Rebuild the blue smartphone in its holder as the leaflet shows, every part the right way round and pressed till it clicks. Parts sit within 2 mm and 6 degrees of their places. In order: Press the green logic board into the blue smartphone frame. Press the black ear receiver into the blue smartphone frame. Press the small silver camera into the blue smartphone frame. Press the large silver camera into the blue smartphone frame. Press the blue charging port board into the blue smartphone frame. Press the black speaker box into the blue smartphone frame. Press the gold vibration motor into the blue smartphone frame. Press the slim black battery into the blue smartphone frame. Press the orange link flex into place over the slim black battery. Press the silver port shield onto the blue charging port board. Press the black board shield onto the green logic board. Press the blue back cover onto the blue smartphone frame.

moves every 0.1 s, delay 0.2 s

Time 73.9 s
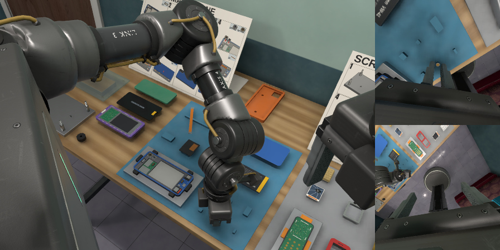C547 R541578290500600500543500410110e563509232 L517694353500600500504500400016e500592402

L500500500500500500497
L500500500500500500508
hold
L499500500500500500497
hold
L500500500
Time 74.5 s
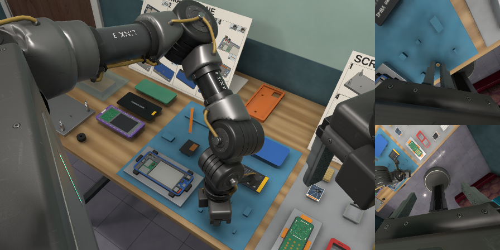C547 R541578290500600500543500410110e563509232 L517694353500600500504500400014e499592402

L500500500500500500497
hold
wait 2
L500499500
L500497500
L500494500
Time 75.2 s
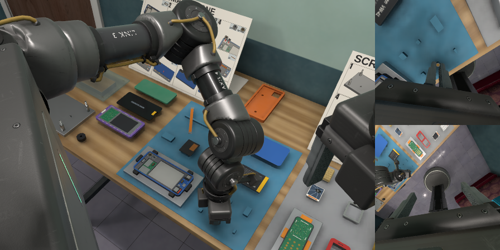C547 R541578290500600500543500410110e563509232 L517694353500600500504500400009e499592402

L500490500
L500489500
L500490499
L500494499
hold
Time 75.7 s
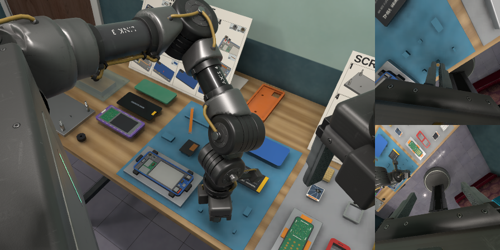C547 R541578290500600500543500410110e563509232 L517690353500600500504500400009e500590403

L500499500
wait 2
L497499505500496500500
L494498510500491500500
L488497520500483500500
L483497529500475500500
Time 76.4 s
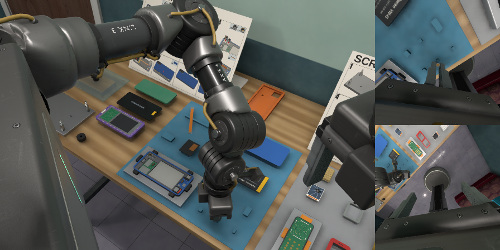C547 R541578290500600500543500410110e563509232 L516689353500600500506500400009e499589404

L478498538500467500500
L475499543500463500500
L475501543500463500500e454496530
L477503539500465500500e458494525
L482503530500473500500e467498516
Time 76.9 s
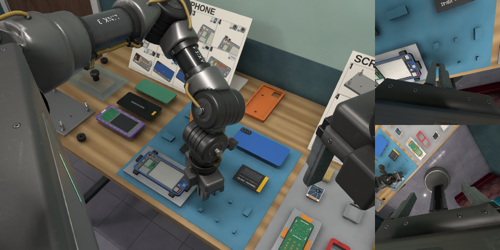C547 R541578290500600500543500410110e564509232 L508688369500600500549500413009e484588416

L487503522500481501500e476499511
L493504512500490500500
L497505505500496500500
L499504501
hold
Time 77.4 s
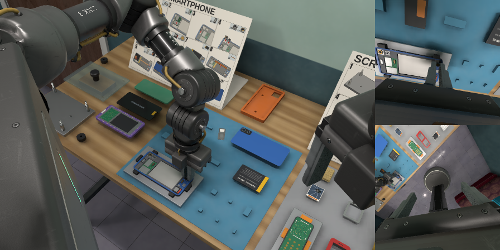C547 R541578290500600500543500410110e564509232 L499689383500600499581500441009e469587424

hold
hold
L500500500
L501501500501499500500
L501502500
hold
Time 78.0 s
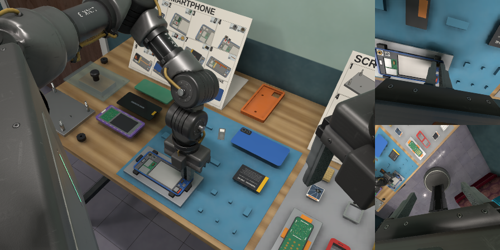C547 R541578290500600500543500410110e563509232 L499690383500600500581500442009e468587424

L499501500
L499501500500500500505
hold
hold
hold
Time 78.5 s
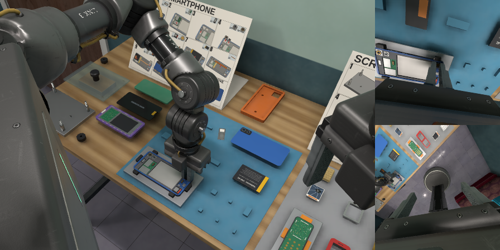C547 R541578290500600500543500410110e563509232 L499691383500600500582500443009e469588424

L501500499
L501499499
L501498499
L500497500
L500497500
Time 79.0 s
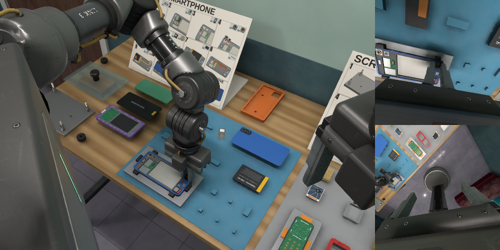C547 R541578290500600500543500410110e563509232 L499691383500600500582500443014e469588424

hold
L500499500
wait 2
L499500499499500500487
L498500499
L498501499
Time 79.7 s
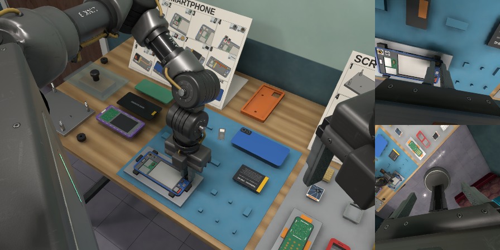C547 R541578290500600500543500410110e563509232 L500690383500600500582500443014e469587424

L499503500
L500504500
L500504500
L500504500
L500504500
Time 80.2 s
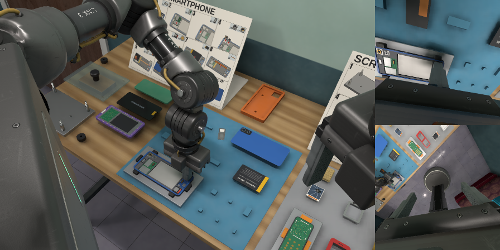C547 R541578290500600500543500410110e563509232 L499691383500600499582500443000e468588424

hold
hold
hold
L500497500
L501491500500499500540
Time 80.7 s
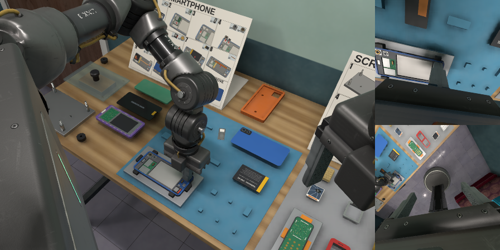C547 R541578290500600500543500410110e563509232 L499691383500600500582500443000e468588424

L506490500500494500540
L512493500500487500540
L522495500500477500540
L531496500500469500540
L537496500500462500536e525499488
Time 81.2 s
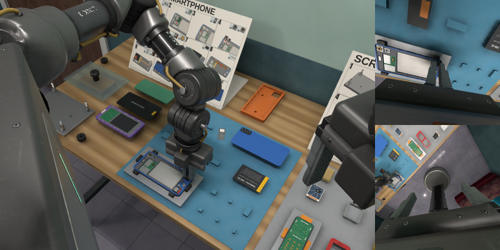C547 R541578290500600500543500410110e563509232 L501689383500600500586500450015e469587424

L539497500500459500500
L542498500500457500500
L541499500500457500500
L541500500500457500500
L540501500501458500500
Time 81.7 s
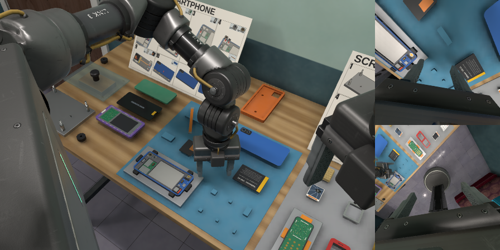C547 R541578290500600500543500410110e563509232 L521687383500600499598500519065e483588417

L538503500501461500500
L532503500500467500500
L523503500500476500500e513503488
L514501500500485500500e509500492
L507500501501493499500
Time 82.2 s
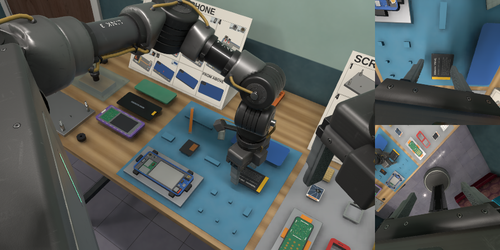C547 R541578290500600500543500410110e563509232 L540688383500600499566501575065e493592409

L502500501500497499500
hold
L500500500500500500500
hold
L500502500
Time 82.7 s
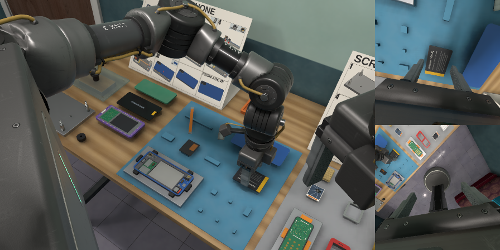C547 R541578290500600500543500410110e563509232 L542688383500600499558500582065e494592408

L500508500
L500511499500501500500
L500511500
L500507500
L500504500
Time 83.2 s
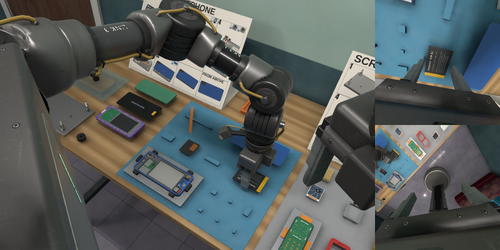C547 R541578290500600500543500410110e564509232 L542691383500600500558500581065e494593407

L500501499
hold
L500500500500500500497
hold
hold
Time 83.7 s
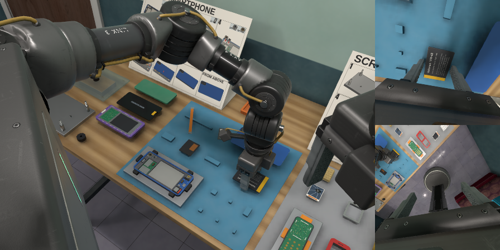C547 R541578290500600500543500410110e564509232 L542693383500600500559500581065e494595406

L500500499500500500497
hold
L500500500500500500497
hold
L500500500500500500497
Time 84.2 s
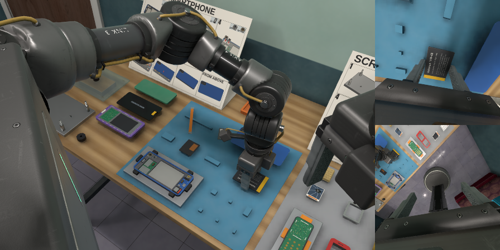C547 R541578290500600500543500410110e563509232 L542693383500600500558500581059e494595406

L500499500
L500498500
L500496500
L500492500
L500489500
L500489500
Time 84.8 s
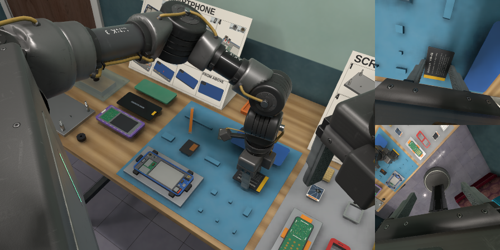C547 R541578290500600500543500410110e563509232 L542693383500600500558500581057e494594406

L499491500
hold
L500498500
hold
hold
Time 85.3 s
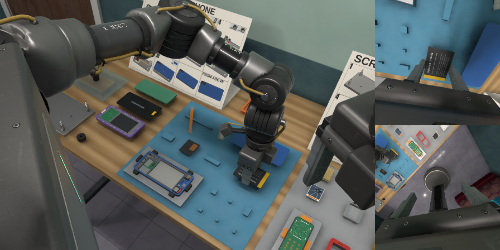C547 R541578290500600500543500410110e563509232 L542688383500600500558500581057e494592408

L497499500500505500500
L493499500500511500500
L486498501500521500500
L479497501500530500500
L474496501500540500500e485488515
L470497501500545500500e485487515
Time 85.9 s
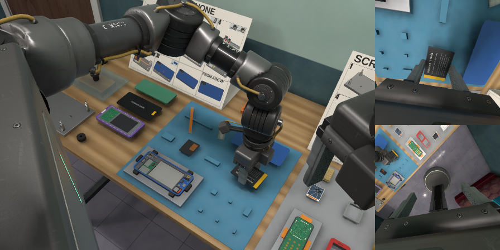C547 R541578290500600500543500410110e564509232 L540688383500600500570500572057e492591409

L469497501500548500500e485487514
L469498501500548500500
L469498502500548500500
L468499502500548501500
L470499502500548500500
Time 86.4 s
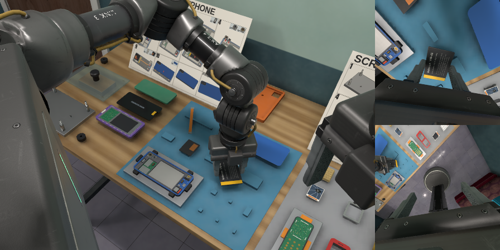C547 R541578290500600500543500410110e563509232 L526686384500600500600500503057e485585416

L470499501499548500500
L469500501499548500500e483492510
L469501501500548500500
L469502502500548500500
L469502502500548500500
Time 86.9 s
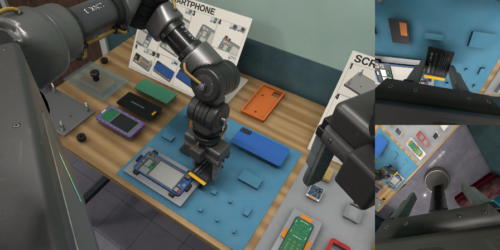C547 R541578290500600500543500410110e564509232 L510686385500600499569500427057e475582422

L469502502500548500500
L469503501500548500500
L470503501500546500500e475505508
L473503501500542500500e476507506
L479504501500533500500
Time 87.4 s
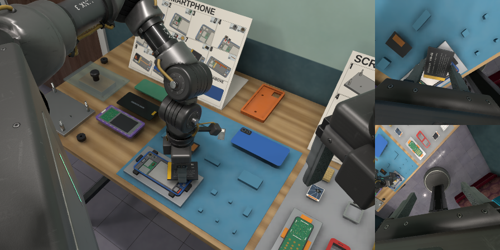C547 R541578290500600500543500410110e563509232 L494687385500600500492500400057e466582426

L485504500500524500500
L492505500500513500500
L497505500500505500500
hold
L500501500
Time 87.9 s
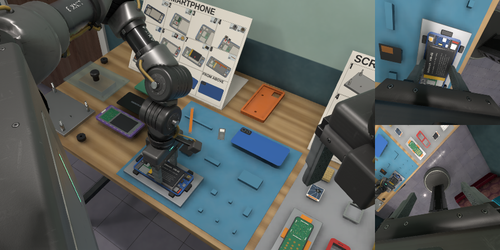C547 R541578290500600500543500410110e563509232 L485689386500600500443500418057e457584429

hold
hold
L500500500500501500500
L500501500
hold
L500501500
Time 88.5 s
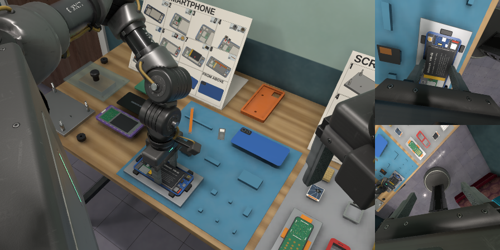C547 R541578290500600500543500410110e563509232 L485690386500600500442500419057e457585429

L500501500
L500501500500500501505
L500501500
L500500500500500500500
hold
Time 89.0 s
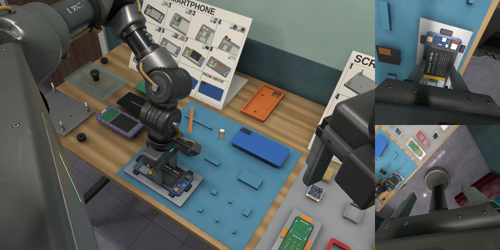C547 R541578290500600500543500410110e563509232 L484691386499600500442499419061e457585428

hold
L500499500
L500498500
L500497499
L500497499
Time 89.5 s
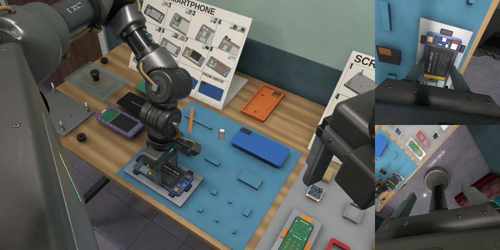C547 R541578290500600500543500410110e563509232 L485691386500600500442500419062e457585428

L500498500
hold
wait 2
L500499500500500500482
hold
L500501500
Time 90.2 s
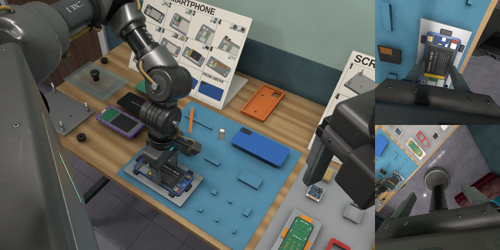C547 R541578290500600500543500410110e563509232 L485690386500600500442500419062e457584429

L500503499
L500504499
L500504500
L500504500
L500504500
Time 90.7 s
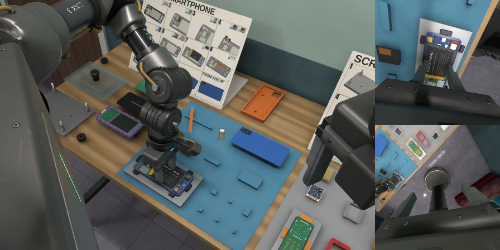C547 R541578290500600500543500410110e563509232 L485691386500600500442500419044e457585428

hold
hold
hold
L500498500
L500494501500499500474
L502492505500493500500
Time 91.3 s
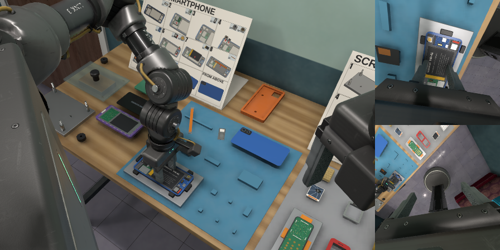C547 R541578290500600500543500410110e564509232 L485691386500600500442500419044e457586428

L504494510500486500500
L507495518500475500500
L509496525500465500500e490491504
L511497530500457500500
L512498532500453499500
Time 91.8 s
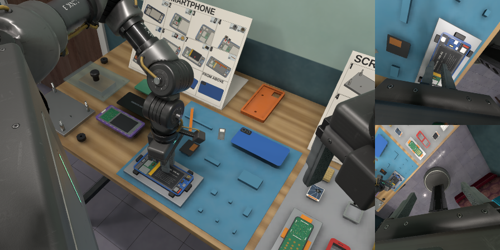C547 R541578290500600500543500410110e563509232 L487688391500600500464500407018e455583429

L513498533501452499500
L513500534501452498500
L513501535501452497500
L512503534501452497500e494500501
L513504534501452495500e496502500
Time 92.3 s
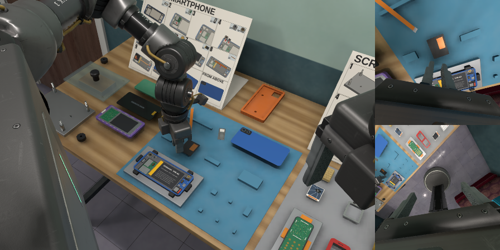C547 R541578290500600500543500410110e563509232 L493688410502600501551500414018e448581431

L514504533502453494500e496503500
L511504530502457493500
L509504527501462493500
L506503519501473495500
L504502512501483496500
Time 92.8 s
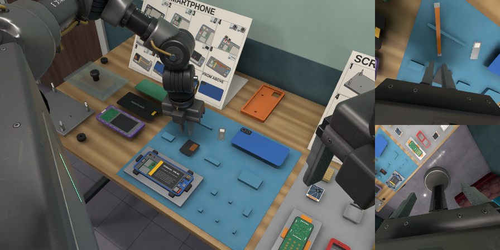C547 R541578290500600500543500410110e563509232 L499690424508599506595494469018e446583431

L503501505501492498500
hold
hold
hold
hold
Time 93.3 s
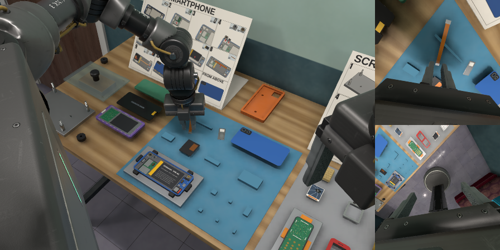C547 R541578290500600500543500410110e564509232 L501691429511599509599490490018e445584431

L500499505499500501500
L501497512
L502495525499500503500
L503493535499500503500
L504494541500499502500
L503497541503499500500
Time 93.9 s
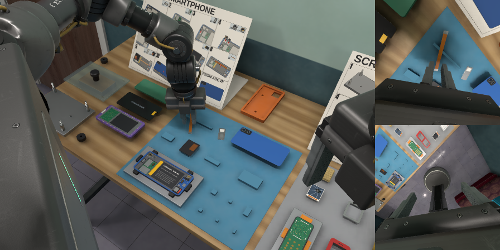C547 R541578290500600500543500410110e563509232 L501689435508599508599493490018e446583431

L503499531504499499500
L502499520
L501499509502500499500
hold
hold
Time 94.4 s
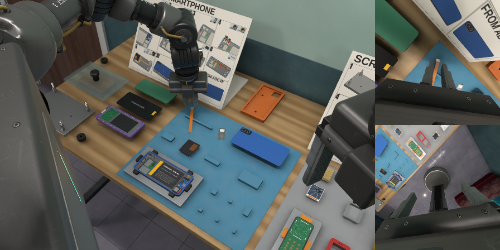C547 R541578290500600500543500410110e563509232 L502688451508599511599493492018e448583431

hold
hold
L500506501500499500500
L501511501e507503498
L501512501500499500500
L501508501
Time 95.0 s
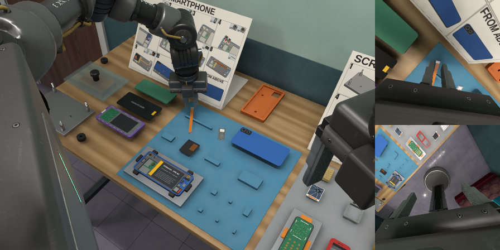C547 R541578290500600500543500410110e563509232 L503689451509599512599492492018e448583430

L500505500
L501503500
hold
L500500500
hold
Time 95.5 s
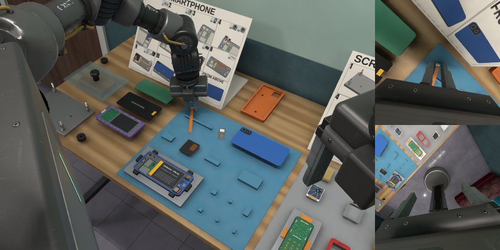C547 R541578290500600500543500410110e564509232 L503693452509599512599492493018e451585430

L500499500500500500497
L500499500500500500496
L500500500500500500509
L500500500500500500497
hold
L500499500500500500497
L500500500500500500497
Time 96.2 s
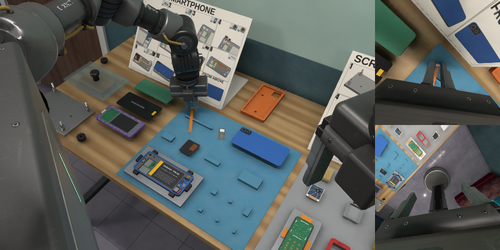C547 R541578290500600500543500410110e564509232 L503693452509599512599492493017e451585430

L500500500500500500497
hold
hold
L500499500500500500497
hold
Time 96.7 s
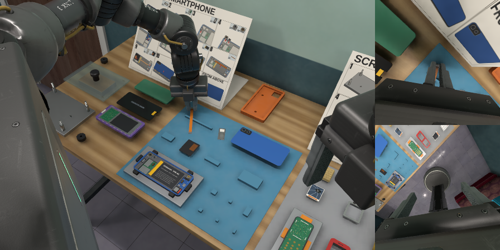C547 R541578290500600500543500410110e564509232 L503693452509599512599492492011e451585430

hold
L500500499500500500509
L500499499500500500509
L499498499
L499494500
L500490500
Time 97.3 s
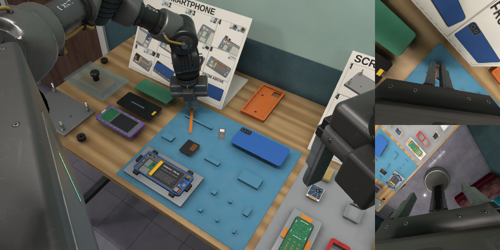C547 R541578290500600500543500410110e564509232 L503693452508599512599492492010e451585430

L500488500
L500491499
L500494500
L500497500
hold
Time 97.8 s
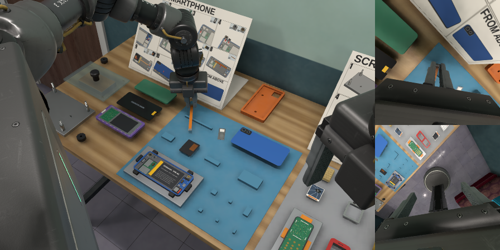C547 R541578290500600500543500410110e564509233 L503688452509599512599492492011e449583430

hold
L497499494499497500500
L494498487498494501500
L488497476496488502500
L484496465494483502500
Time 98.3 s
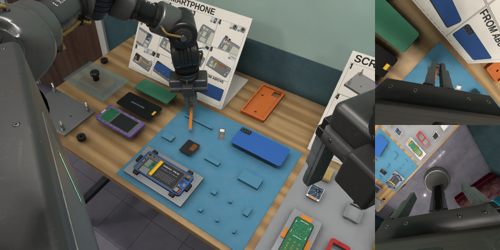C547 R541578290500600500543500410110e564509232 L502688450508599511600492495011e449582431

L479496455493477502500
L475497449493474502500
L474498446494473502500
L474500445495473502500e487501501
L474502445497472502500
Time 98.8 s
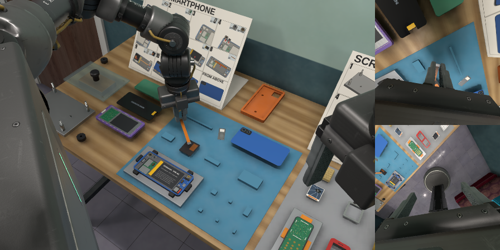C547 R541578290500600500543500410110e564509233 L493686430503600504595496530011e441582431

L475504446498473502500
L475505448498474501500
L477506451499476500500
L482506462499480500500
L487506472499486500500
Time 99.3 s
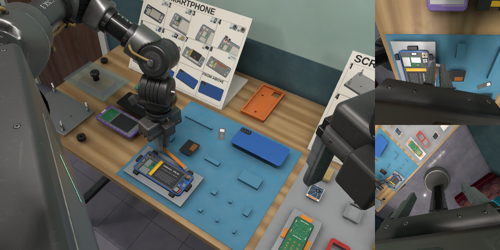C547 R541578290500600500543500410110e563509232 L479688402500600500569500573011e436586431

L493506485499492500500
L498505493
L500504499
hold
hold
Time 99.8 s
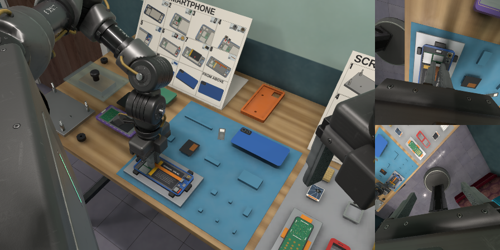C547 R541578290500600500543500410110e563509232 L476690394500600499558500581011e437589430

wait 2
L500501500
hold
L500502500
hold
L500501500501500500514
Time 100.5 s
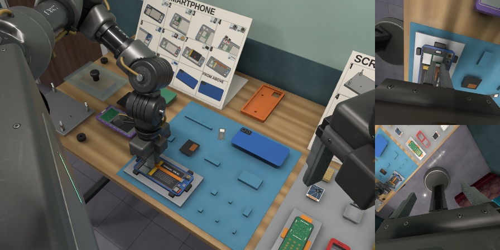C547 R541578290500600500543500410110e563509232 L476691394500600500558500581011e437589430

L500500500501500500505
hold
L500501500500500500497
L500500500
L500499500
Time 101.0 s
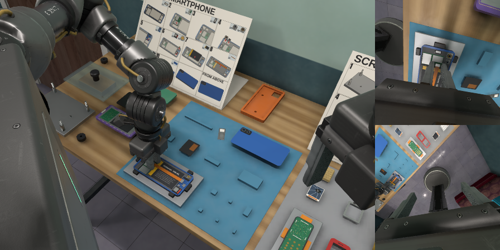C547 R541578290500600500543500410110e563509232 L476691394500600500558500581016e438590430

L500497500500500500497
L500496500
L500496500
hold
hold
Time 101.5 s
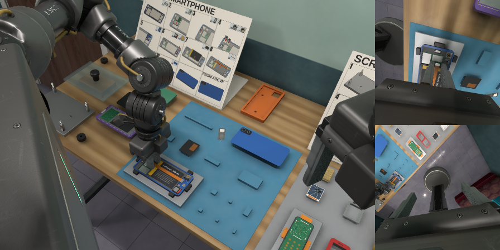C547 R541578290500600500543500410110e563509232 L476690394500600500558500581017e437589430

hold
hold
L500499500500500500503
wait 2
L500500499500500500497
hold
